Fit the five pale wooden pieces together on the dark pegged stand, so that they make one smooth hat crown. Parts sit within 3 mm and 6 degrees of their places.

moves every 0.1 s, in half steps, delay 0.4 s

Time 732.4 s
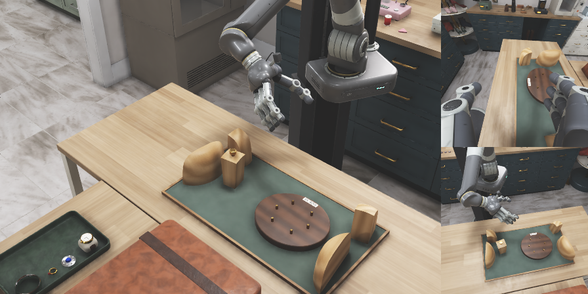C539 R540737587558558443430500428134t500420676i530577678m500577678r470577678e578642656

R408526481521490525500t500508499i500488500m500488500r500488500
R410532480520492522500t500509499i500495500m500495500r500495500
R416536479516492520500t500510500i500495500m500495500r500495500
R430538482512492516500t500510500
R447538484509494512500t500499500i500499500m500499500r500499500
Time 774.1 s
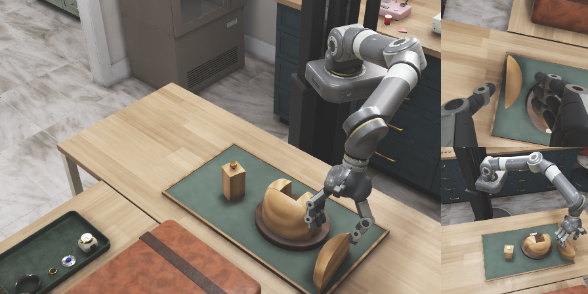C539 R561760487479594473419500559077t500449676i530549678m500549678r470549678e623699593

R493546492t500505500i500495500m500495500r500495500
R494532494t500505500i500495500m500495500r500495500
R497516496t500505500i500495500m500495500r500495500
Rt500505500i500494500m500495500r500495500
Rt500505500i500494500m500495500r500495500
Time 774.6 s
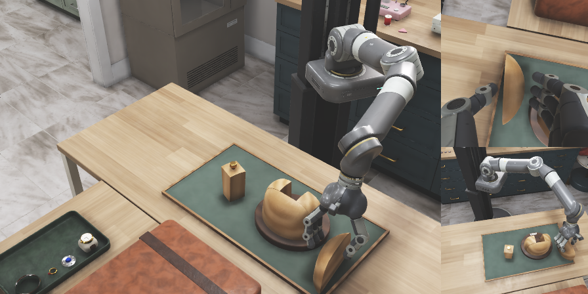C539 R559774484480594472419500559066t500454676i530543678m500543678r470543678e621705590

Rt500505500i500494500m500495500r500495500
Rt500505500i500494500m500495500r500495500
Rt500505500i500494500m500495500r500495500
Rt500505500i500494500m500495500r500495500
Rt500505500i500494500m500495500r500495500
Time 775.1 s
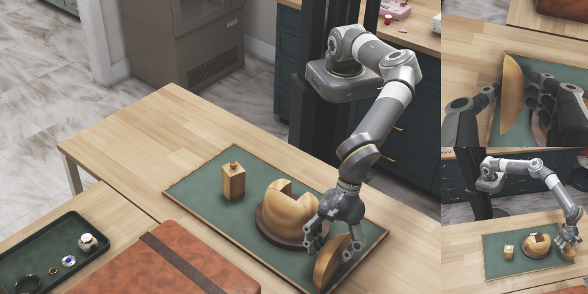C539 R559777484480594472419500559052t500460676i530535679m500536678r470536678e620707589

Rt500505500i500494500m500499500r500495500
Rt500501500i500494500r500495500
Ri500494500r500500499
Ri500494500r500501500
Ri500499500m500499500r500499500
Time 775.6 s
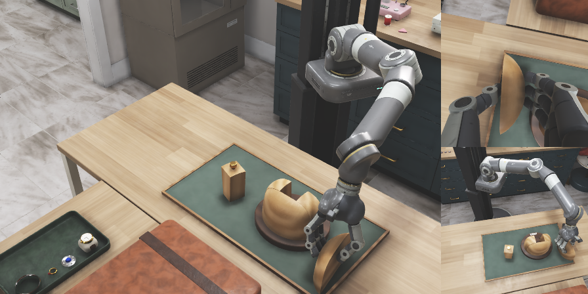C539 R559777484480594472419500559040t500467676i530526678m500530678r470530678e621707589

Rt500512497i500494498m500493499r500493499
Rt500524492i500489495m500488496r500486496
Rt500532488i500484494m500484495r500483495
Ri500485494
Ri500484494m500484495r500483495
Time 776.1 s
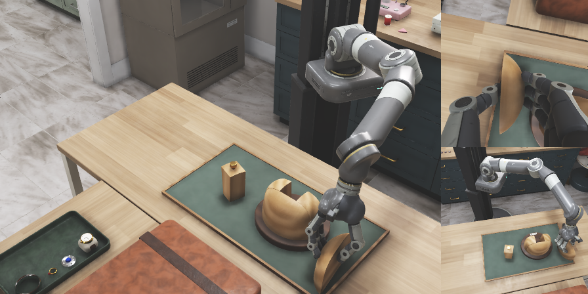C539 R559777484480594472419500559041t500466676i530521679m500530678r470529678e621707589

Rt500530488
hold
R500496500
R501476503500506500500
R502450505500514500500
R505422516500524500500e509484505
R506408526500530500500
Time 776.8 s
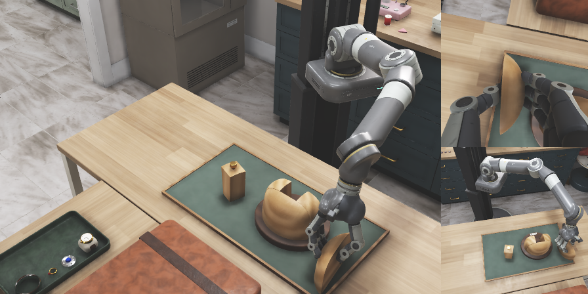C539 R559777484480594472419500559036t500469675i530520678m500528678r470527678e621707589

R508412534500534500500
R506422542502536501500
R505434549502536501500
R506442551500536500500
R508448552501538498500
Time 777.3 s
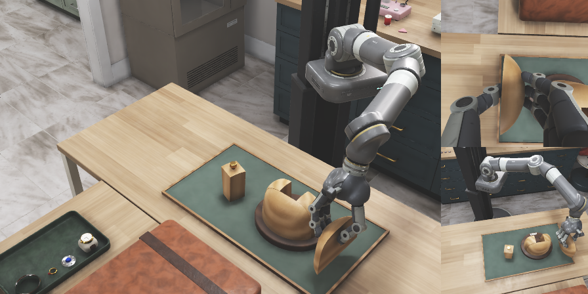C539 R560760488475594476433500574036t500469675i530520678m500528678r470527678e623703591

R509454555503538499500
R505462557502536501500
R507466558502536501500
R506470560503538499500
R503474561503538499500e522500510
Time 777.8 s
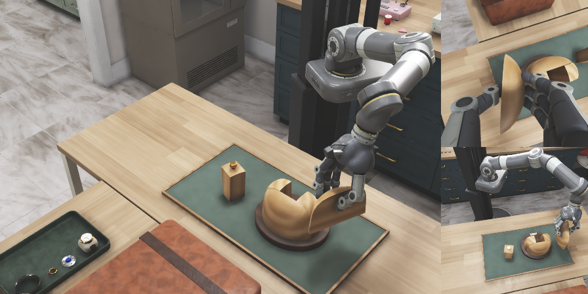C539 R561743502468594486462501593036t500469675i530520678m500528678r470527678e630696596

R502480563503536499500
R504486564503536499500
R500490566502538501500
R497498567502538501500
R495510568503536499500
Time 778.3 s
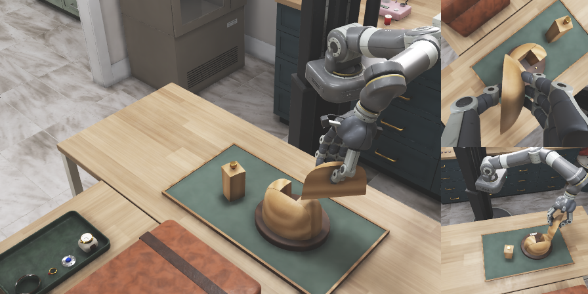C539 R562735518465594499496500600036t500469675i530520678m500528678r470527678e638693600

R489522565503536499500
R484542555503538499500
R478558540503538499500
R470572518502536501500
R466578500500534500500
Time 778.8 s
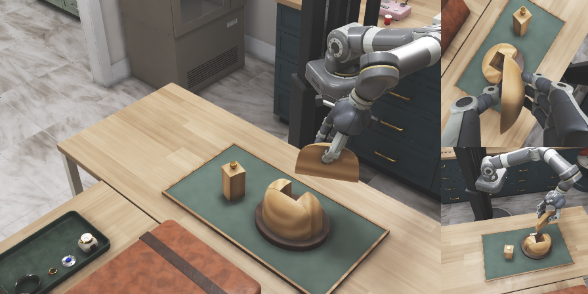C539 R562735537467594511531500595036t500469675i530520678m500528678r470527678e645694603

R469574485501530498500
R470564479500524500500
R478548481500516500500
R487532486500510500500
R495514493
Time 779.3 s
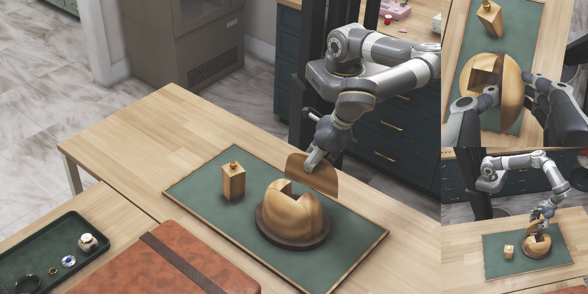C539 R555754543473594522561499579036t500469675i530520678m500528678r470527678e643705597

R498502499
hold
hold
R500498500
hold
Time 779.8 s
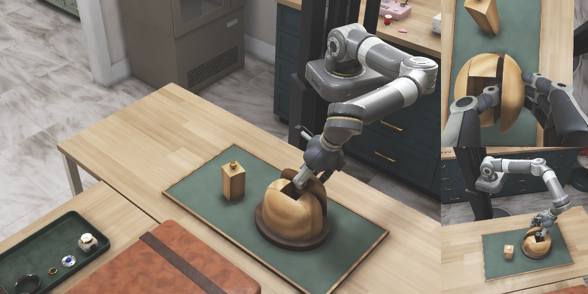C539 R550764539476594526570498571036t500469675i530520678m500528678r470527678e635714592

R498498499
R497502496500502500500
R496504495
R494504494
R494504494
R494504494
R494504494
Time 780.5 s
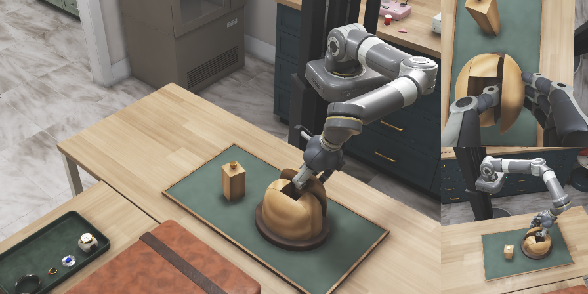C539 R550764539476594525570499571036t500469675i530520678m500528678r470527678e634714591

R494504494501500498500
R497504494
R497504496
R498506499
R498508499i500485494r500482494
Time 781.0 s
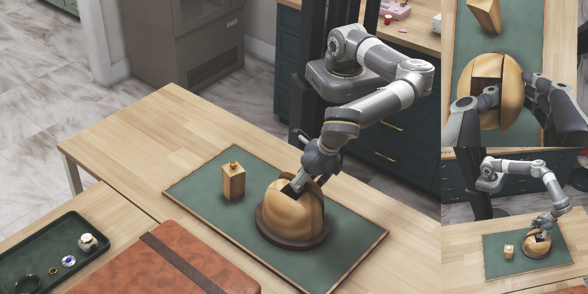C539 R548766537476594526571498571036t500469675i530520678m500528678r470527678e632715590

R498508499e501516498
R500508500e503514499
R502508501
R502508501
R500508500
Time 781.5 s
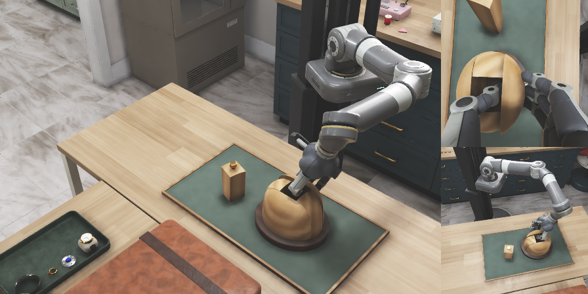C539 R548768536477594526571497571036t500469675i530520678m500528678r470527678e630716590

R500508500
R500504500
hold
hold
R501502503t500515496i500492498m500492498r500491498
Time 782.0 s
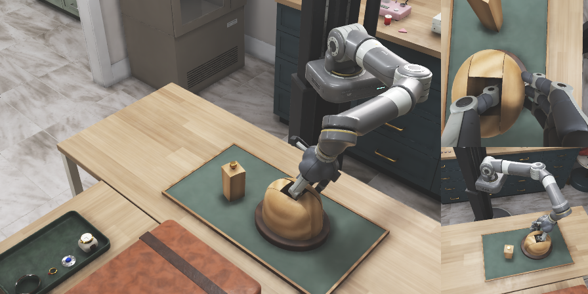C539 R548771536477594526571498571036t500469675i530520678m500528678r470527678e631719589

R501500503t500501500i500499500m500499500r500499500
R500500500t500499500i500502500m500502500r500501500
Rt500498500i500503500m500503500r500503500
Rt500497500i500504500m500504500r500504500
Rt500495500i500510500m500505500r500506500
Rt500495500i500512500m500503500r500504500
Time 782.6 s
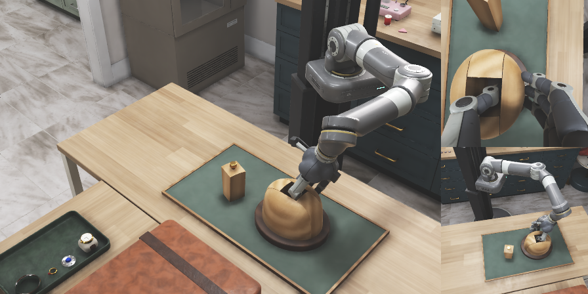C539 R548771536477594526571498571038t500468676i530521678m500529678r470528678e631719589

R500498500t500498500i500509500
R502484496
R504468493t500501500
R505450487
R507436483502500501500
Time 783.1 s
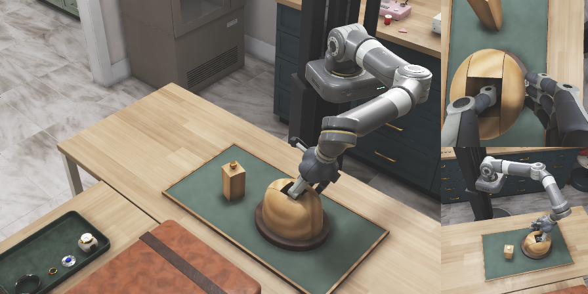C539 R548772536477594526571498571049t500463676i530532678m500534678r470534678e631719589

R506436485
R505446487
R504468493
R502490496
hold
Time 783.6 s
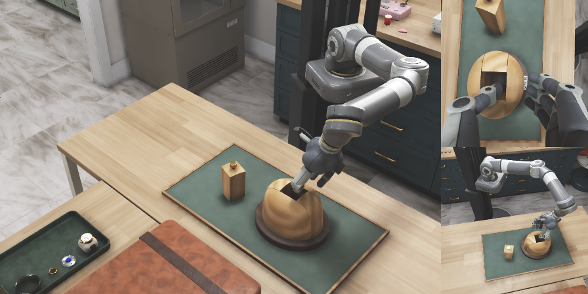C539 R549759533477594527571498571048t500463676i530534678m500534678r470534678e628713590

hold
Ri500501500r500501500
Rt500492503i500513502m500508502r500513502
Rt500474506i500537503m500526505r500539503
Rt500456503i500573489m500542503r500572490
Rt500453498i500567483m500542499r500567483
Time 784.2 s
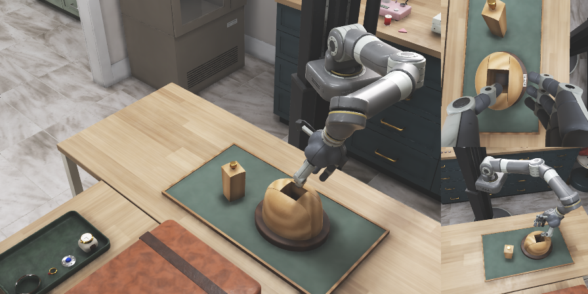C539 R550754531477594527571497571048t500463676i530534678m500534678r470534678e625708590

Rt500466495i500545482m500533495r500545481
Ri500520488r500517490
Rt500491496i500512491m500508497r500514489
Rt500496498i500510492
R498496504497502501500t500502499m500496500
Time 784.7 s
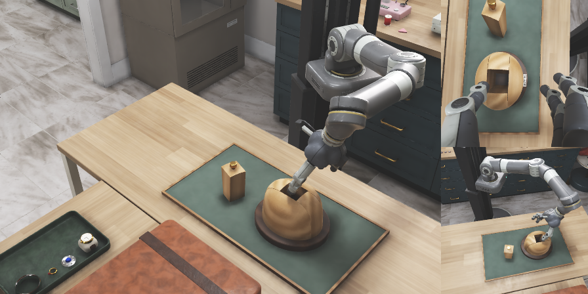C539 R550754531477594527571497571123t500426681i530598674m500573683r470599674e625708590

R486480513493506501500t500511499m500488500
R475462525486512501500m500488500
R467454532478518502500t500510499m500490499
R465454535475522504500t500508499m500490499
R463460534475524504500t500507500m500489500
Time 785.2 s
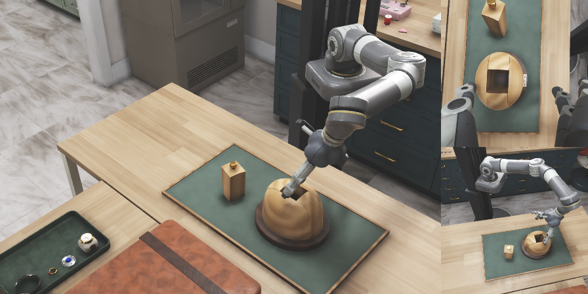C539 R549753532477594526571498570152t500409676i530624658m500589678r470623658e625708590

R464466533474522502500t500507500m500488500
R462474532474522502500t500507500m500488500e506500501
R462478532475524500500t500507500m500488500e503504499
R464482533476524498500t500508500m500488500e498502499
R461486533474524497500t500508500m500488500
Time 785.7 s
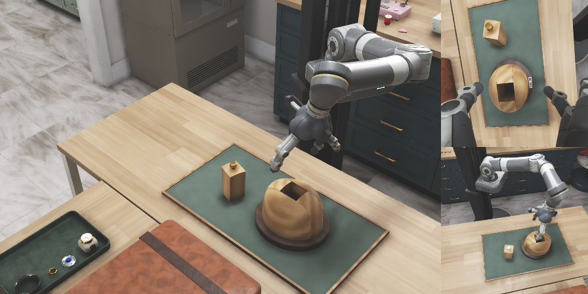C539 R541742540478597511582513556123t500424676i530625657m500570678r470624657e629703593

R462490532474524497500t500509500m500488500
R462494532474522497500t500509500m500488500
R463500530473522494500t500510500m500488500
R460502531474522493500t500510500m500495500
R458506531474522493500t500509500m500495500
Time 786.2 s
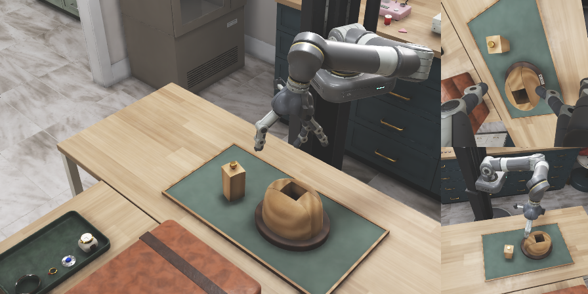C539 R530736548479597491592523531095t500434676i530625657m500552678r470624657e629703593

R459510530474522493500t500511500m500497500
R460514531475522491500t500511500
R458518531476522489500t500512500
R456524530475522488500t500503499i500499501m500493499r500500501
R454530530475520488500t500511498i500494505m500479495r500495504
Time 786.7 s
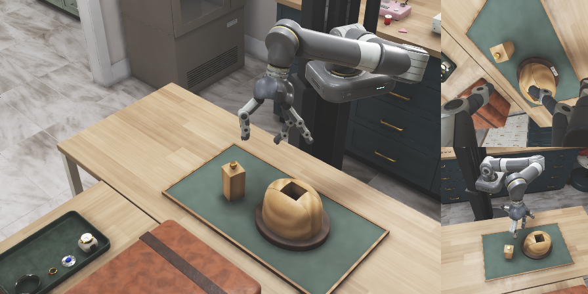C539 R519736556481594471598521504069t500447676i530625657m500539678r470624657e625703591

R458534527478518490500t500504499i500500501m500496499r500500501
R462536523482514490500t500503500i500501499m500507501r500501499
R473532512488510493500t500499501
R481526506491508495500
R493514501i500501499
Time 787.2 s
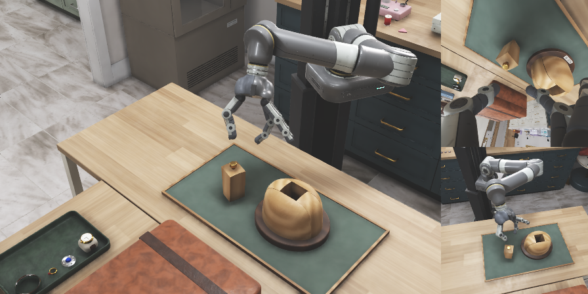C539 R507742564482586453597509479048t500459676i530623658m500530677r470623658e615704589

R500504500
hold
hold
R496522491t500504500m500496500e497526494
R493544480t500505500e492546489
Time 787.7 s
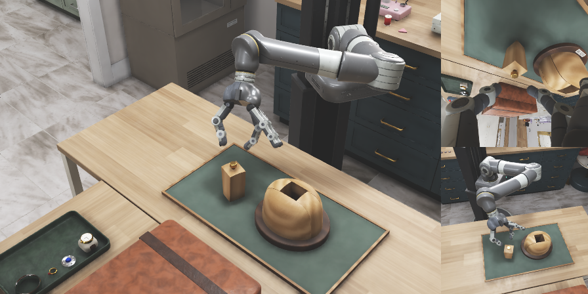C539 R500749567483582445595500470052t500461676i530624657m500536678r470624657e608707588

R491554475t500505500m500496500
R492552477t500505500m500496500
R495542484t500505500m500496500
R498528487t500505500m500496500
R498514495t500505500m500496500
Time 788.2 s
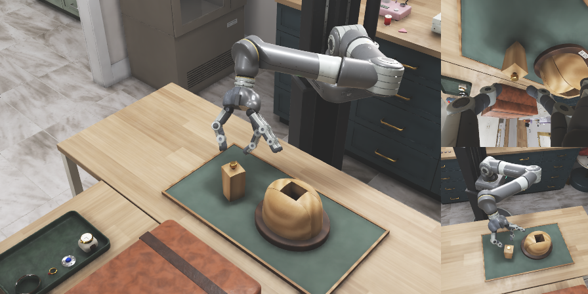C539 R499754564483582445595500470047t500463676i530624657m500534678r470624657e608712587

Rt500505500m500496500
R500500500t500505500m500496500
Rt500505500m500496500
Rt500505500m500496500
Rt500505500m500496500
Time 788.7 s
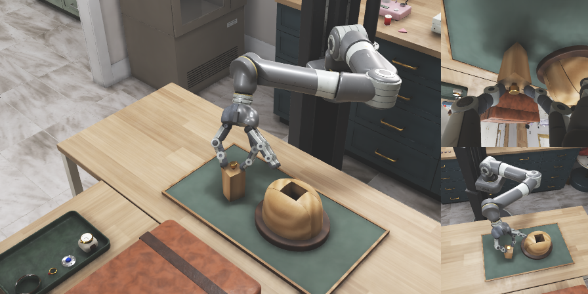C539 R498764560483582445595500470035t500470676i530624657m500529678r470624657e607720585

Rt500505500m500496500
Rt500505500m500496501
Rt500506500m500496501
Rt500506500m500501500
Rt500511496i500497503m500484493r500497502
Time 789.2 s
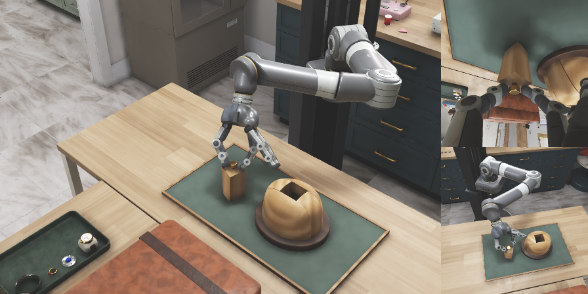C539 R498764560483582445595500470023t500476676i530624657m500523678r470624657e607720585

Rt500520490i500494505m500467483r500493506
Rt500528484i500493506m500455474r500492506
Rt500527485i500492506r500492506
R502496501t500528486i500492506r500492506
R502476501500498500500i500492506r500492505
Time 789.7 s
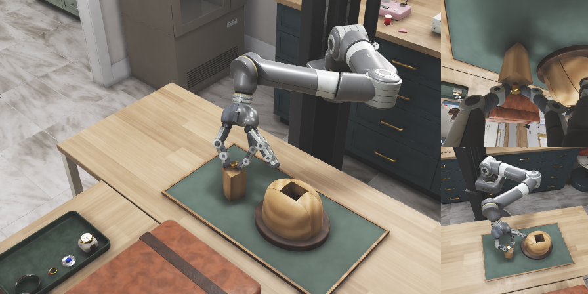C539 R498764560483582445595500470016t500481676i530623658m500521678r470623658e607720585

R504450497499496502500t500525488i500492505m500459478r500492505
R510422494498494504500t500526487i500492505m500458477r500492505e500452509
R520406488498490504500t500527486i500492505m500457475r500492504e509444512
R532404479498488504500i500492505r500493504e519442515
R543410471497486505500i500492504r500493504
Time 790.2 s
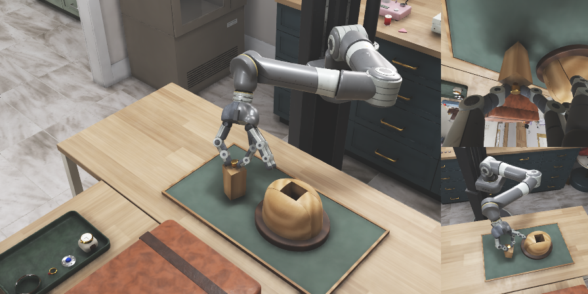C539 R498761560483582445596501471014t500482675i530612667m500519677r470610667e607718585

R557422463495486504500
R568434455495486504500i500495502r500495503
R575448450494484506500i500496502r500496502
R579460448494484506500
R583472445495486504500e559512509
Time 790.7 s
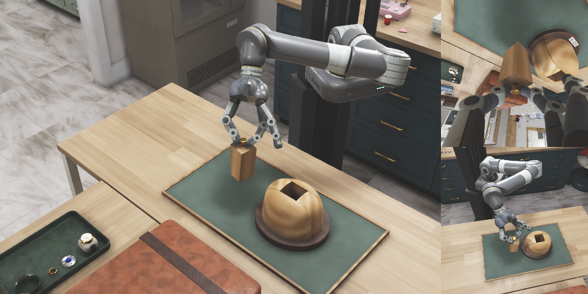C539 R507736554486580441598504481014t500482675i530599674m500519677r470600674e612704589

R583484445496486503500
R575496450496488503500
R562502459496492503500
R543510471
R526514482500498500500
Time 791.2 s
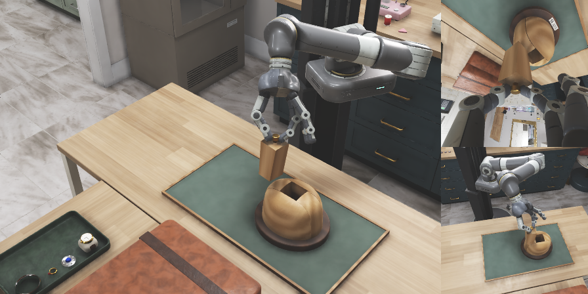C539 R529725540490577437600508495014t500482675i530595676m500519677r470595676e628701593

R511510492
R503502499498498499500
hold
hold
R499500502
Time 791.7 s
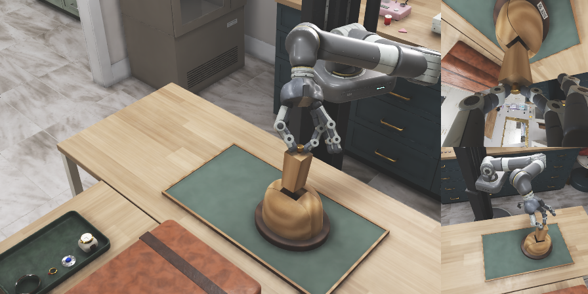C539 R542727531492576435599510500014t500482675i530594676m500519677r470595676e638707595

R499504502
R499508502
R500510500499498502500
R500510500
R500510500
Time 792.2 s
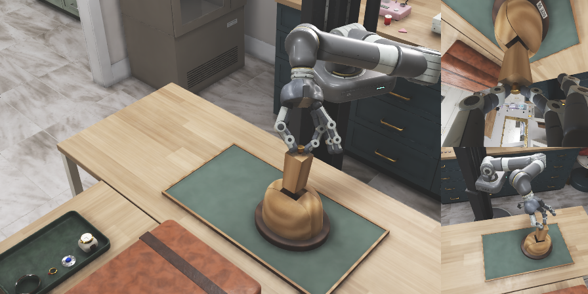C539 R542727531493575435600510500014t500482675i530594676m500519677r470595676e638707595

R501510503
R503508504
R504506505
R501508503501498498500
R498508499502498496500
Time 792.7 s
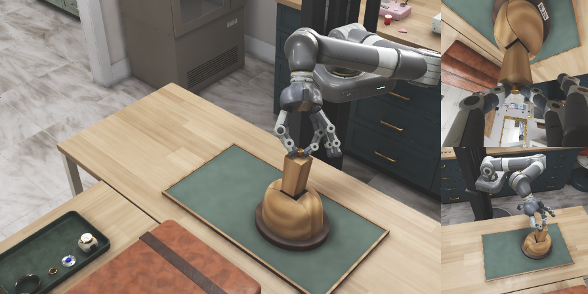C539 R542730531493575434599510501014t500482675i530594676m500519677r470595676e639708594

R496508495505500496500
R496506495505500496500e486508492
R496506495505500496500e485502494
R494508494505500496500
R494506494505500496500
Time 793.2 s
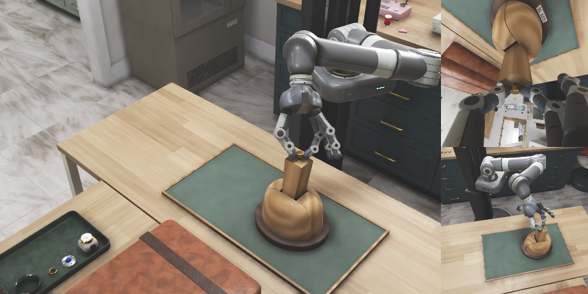C539 R542733532495576435600509502014t500482675i530594676m500519677r470595676e639708594

R496506495
R496504498501500498500
hold
hold
hold
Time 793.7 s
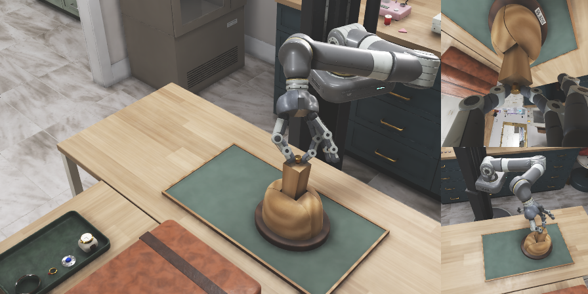C539 R540735530498579438600505502014t500482675i530594676m500519677r470595676e635709593

R497504496505500496500
R495514493507500492500
R493524492506500494500
R497530494505500496500
R499536497
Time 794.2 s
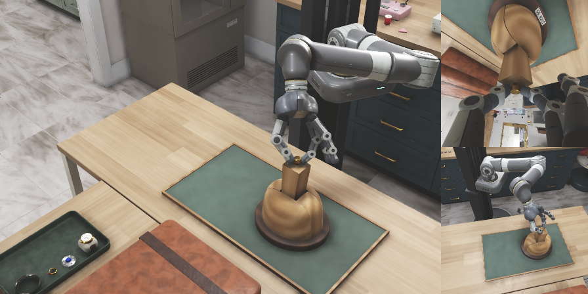C539 R540736530498579439600504502014t500482675i530594676m500519677r470595676e634708593

R497540501
R499542502
R502540501e507534495
R502538501
R500538500
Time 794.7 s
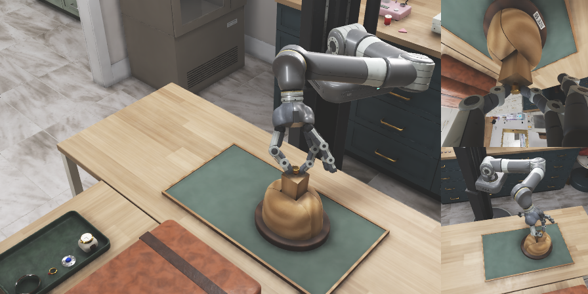C539 R539744528502582443600499502014t500482675i530594676m500519677r470595676e631710591

R500530500
R501522503
R501516503
R500514500
hold
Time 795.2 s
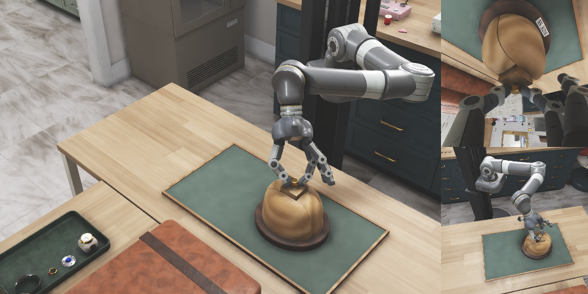C539 R539755528502582443600499502014t500482675i530594676m500519677r470595676e632718590

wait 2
Rt500520491m500465483
Rt500507498m500487496
R500500500t500499500m500501500
Rt500498500m500502500
Rt500497500m500503500
Rt500496500m500503500
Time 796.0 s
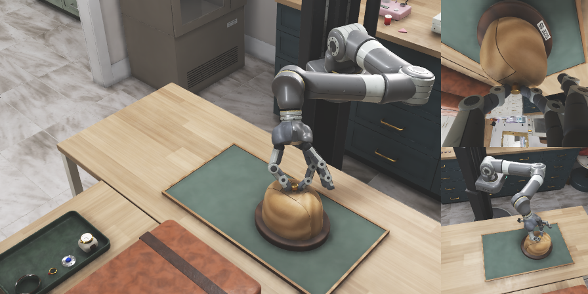C539 R539758528502582442600500502016t500481675i530594676m500520678r470595676e632720590

Rt500485500i500515492m500512500r500514493
R499498502t500474500i500519489m500518500r500520489
R500480509t500473499i500523485m500515500r500522486
R500458521t500486500i500516489r500515489
R501432532t500498500i500511492r500511492e501448510
R498414540i500507495r500507495e499432515
R499406543e498424520
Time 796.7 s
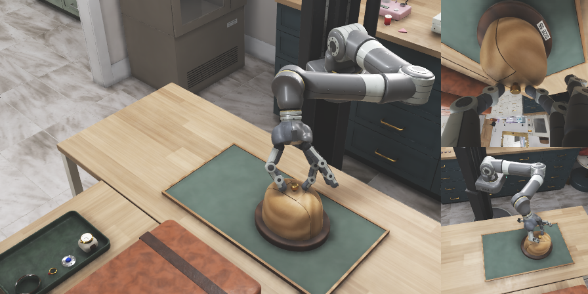C539 R539758529502582443600499502049t500463676i530609669m500535678r470610668e632720590

R498404545
R498414540i500501499
R499432531i500502498r500501499
R498462517r500502498
R500488504i500503497
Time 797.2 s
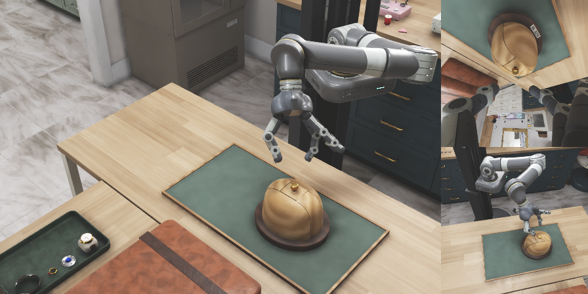C539 R539737538502582442600500502061t500457676i530623658m500541678r470624658e633705593

hold
hold
Rr500503497
hold
hold
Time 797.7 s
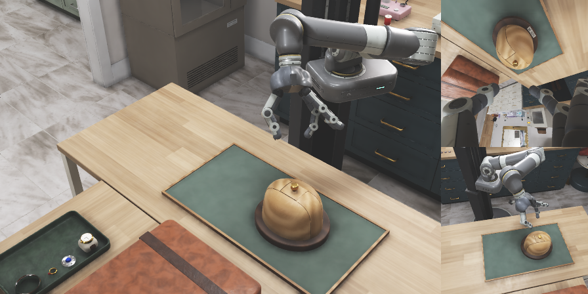C539 R538725544502582442600499502060t500457676i530622659m500541678r470623659e632692598

hold
hold
hold
hold
hold
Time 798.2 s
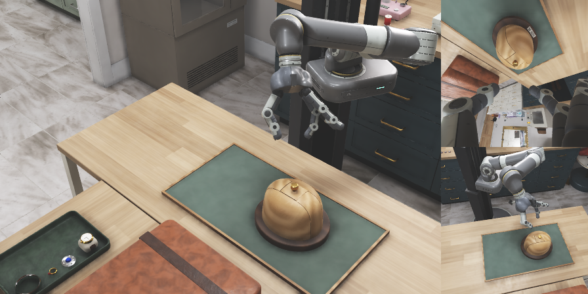C539 R539725544502582442600499502060t500457676i530622659m500541678r470622659e632692598

hold
hold
